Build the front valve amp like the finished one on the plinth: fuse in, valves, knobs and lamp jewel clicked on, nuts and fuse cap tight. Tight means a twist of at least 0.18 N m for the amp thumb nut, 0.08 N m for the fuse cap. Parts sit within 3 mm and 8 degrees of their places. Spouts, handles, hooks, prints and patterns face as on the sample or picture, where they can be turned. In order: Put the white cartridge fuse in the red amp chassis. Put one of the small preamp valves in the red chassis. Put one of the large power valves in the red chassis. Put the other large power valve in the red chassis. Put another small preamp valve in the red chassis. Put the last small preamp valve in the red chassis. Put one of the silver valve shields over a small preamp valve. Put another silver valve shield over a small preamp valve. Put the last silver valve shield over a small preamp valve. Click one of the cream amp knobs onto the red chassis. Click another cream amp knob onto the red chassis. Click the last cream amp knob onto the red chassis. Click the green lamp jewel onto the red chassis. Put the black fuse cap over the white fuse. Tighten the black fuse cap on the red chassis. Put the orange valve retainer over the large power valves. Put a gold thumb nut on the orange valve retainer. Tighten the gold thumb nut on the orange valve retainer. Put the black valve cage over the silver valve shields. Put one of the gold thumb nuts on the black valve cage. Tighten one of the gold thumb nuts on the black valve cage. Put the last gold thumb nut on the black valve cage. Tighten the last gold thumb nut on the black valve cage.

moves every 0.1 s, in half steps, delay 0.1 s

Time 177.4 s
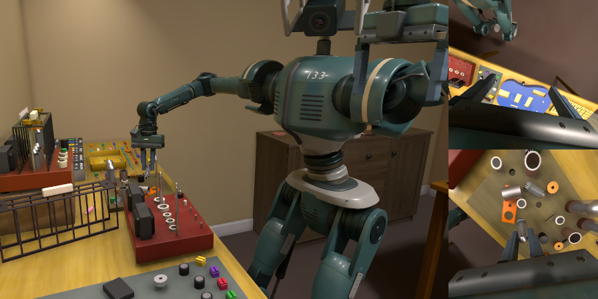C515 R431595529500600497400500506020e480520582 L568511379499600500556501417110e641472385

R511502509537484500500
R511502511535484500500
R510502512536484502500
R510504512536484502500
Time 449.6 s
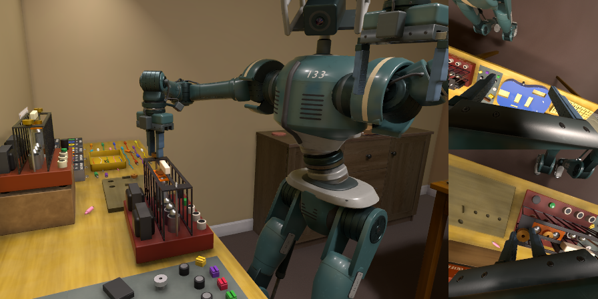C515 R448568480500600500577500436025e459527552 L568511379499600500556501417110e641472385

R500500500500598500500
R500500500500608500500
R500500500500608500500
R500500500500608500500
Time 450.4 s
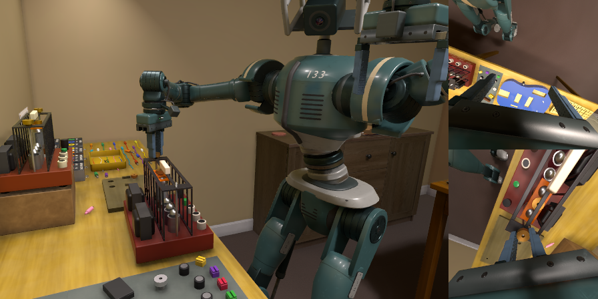C515 R448568481500600500441500420025e460529552 L568511379499600500556501417110e641472385

R500500500502610499500
R500500500502610499500
R500500500500608500500
R500500500500608500500
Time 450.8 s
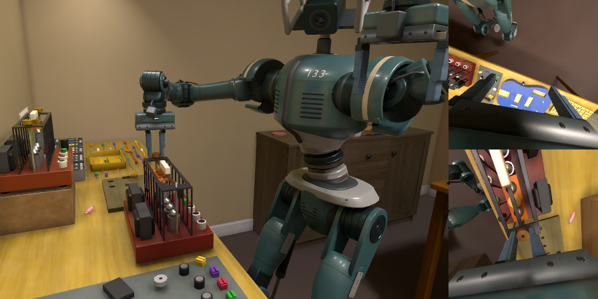C515 R448568481500600500401500485025e460528552 L568511379499600500556501417110e641472385

R500500500500608500500
R500500500500610500500
R500500500500610500500
R500500500500610500500
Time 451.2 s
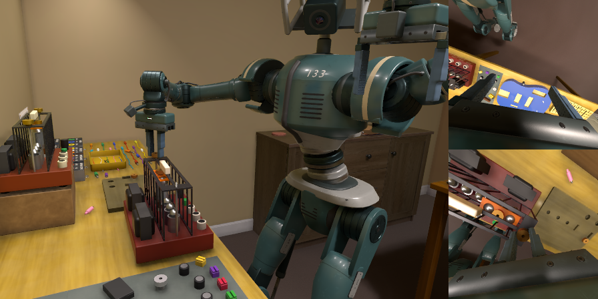C515 R448568481500600500420499559025e460529552 L568511379499600500556501417110e641472385

R500500500500610500500
R498500501500608500500
R498500501500608500500
R498500501500610500500e499500498
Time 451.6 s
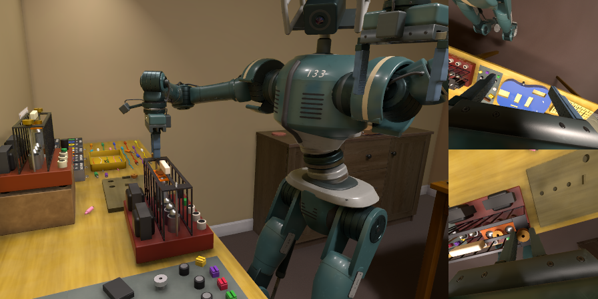C515 R448568481500600501485499599025e460530552 L568511379499600500556501417110e641472385

R498500501500608500500
R498500501500610500500
R498500501500610500500
R498500501500610500500
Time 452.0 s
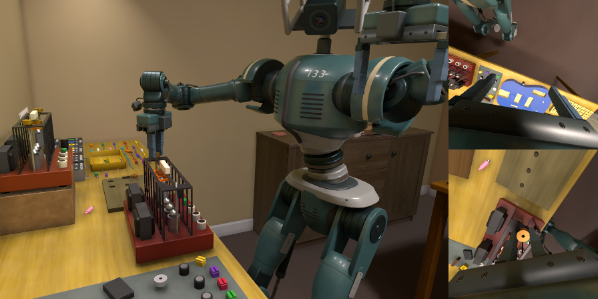C515 R448568480500600501560500580025e460531552 L568511379499600500556501417110e641472385

R498500501500610500500
R498500501500610500500e501500502
R498500501500586500500
R498500501500544500500
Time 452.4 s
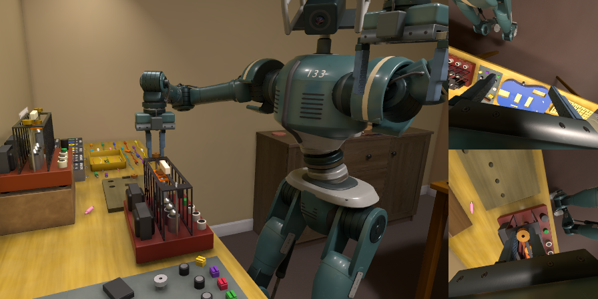C515 R448568480500600501598500520025e460531551 L568511379499600500556501417110e641472385

hold
hold
R498500501500500500510
R498500501500500500508
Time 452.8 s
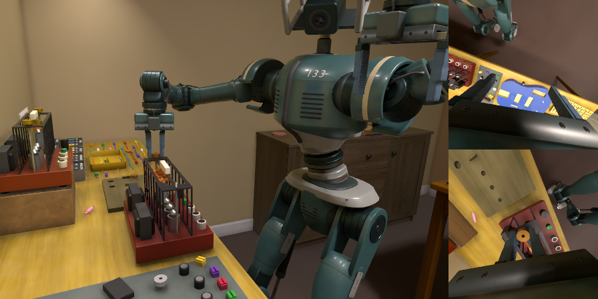C515 R448568480500600501599500514027e460531551 L568511379499600500556501417110e641472385

hold
hold
R502500499500492500500
R502500499500456500500
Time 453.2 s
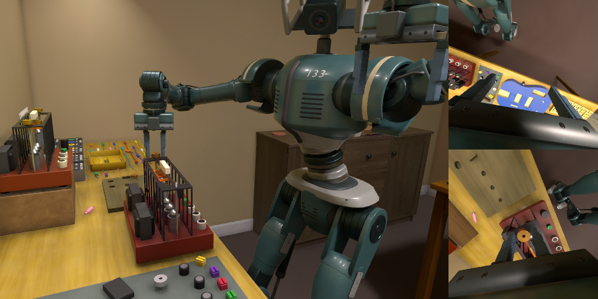C515 R448568481500600501599500516033e460531551 L568511379499600500556501417110e641472385

R500500500500416500500
R500500500500396500500
R500500500500392500500
R500500500500390500500
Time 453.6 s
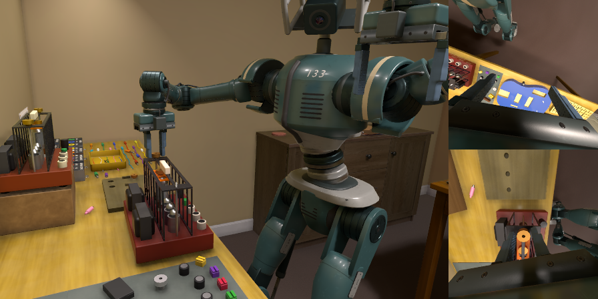C515 R448568480500600501567500574033e460531552 L568511379499600500556501417110e641472385

R500500500500390500500
R500500500500392500500
R500500500500392500500
R501500502500390500500
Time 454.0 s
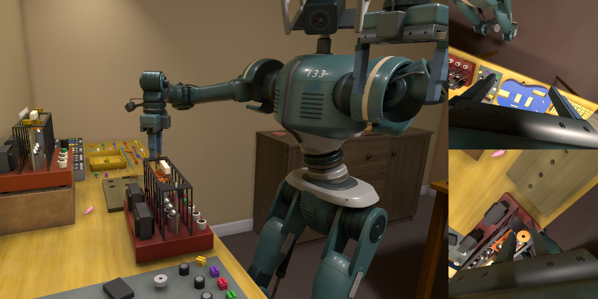C515 R448568480500600501495499600033e460530552 L568511379499600500556501417110e641472385

R500500500500392500500
R500500500500392500500
R500500500500392500500e499488504
R500500500500390500500
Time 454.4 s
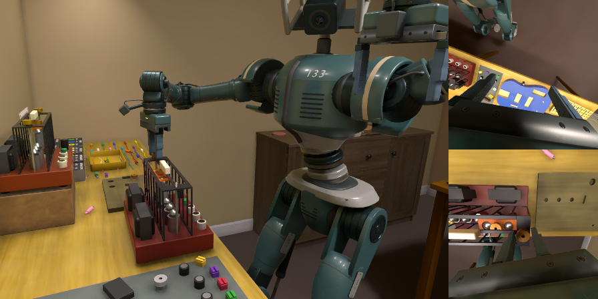C515 R448568481500600501426499567033e460529552 L568511379499600500556501417110e641472385

R500500500500390500500
R500500500499392498500
R500500500499392498500
R500500500500392500500
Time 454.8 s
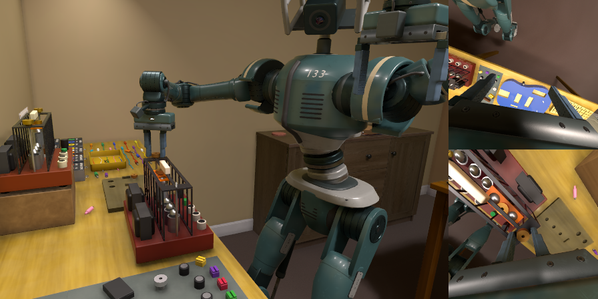C515 R448568481500600501400500495033e459528552 L568511379499600500556501417110e641472385

R500500500500392500500
R500500500500392500500
R500500500500392500500
R500500500500392500500
